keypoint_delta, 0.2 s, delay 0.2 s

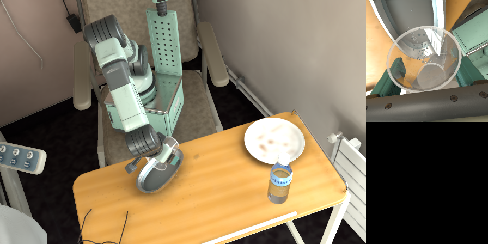R -139 1096 816, 15 87 46, -79 -18 59, 77. Camera 1196, -5 76 65, 100 7 0

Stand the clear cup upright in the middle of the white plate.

R593460567413521385424531384
